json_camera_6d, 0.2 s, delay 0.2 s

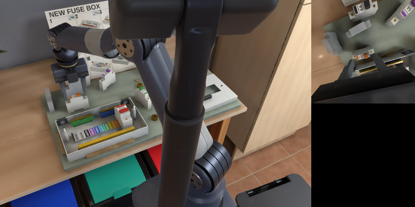R -288 -42 1033, -3 71 70, 91 -26 31, 58. Camera 806, 3 -72 -70
{"arm": {"position": [-0.288, -0.042, 1.033], "rotation": [-0.403, -0.648, 0.646, 0.915, -0.262, 0.307], "gripper": 0.058}}

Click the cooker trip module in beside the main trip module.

{"arm": {"position": [-0.289, -0.023, 1.053], "rotation": [-0.403, -0.646, 0.648, 0.915, -0.264, 0.306], "gripper": 0.058}}
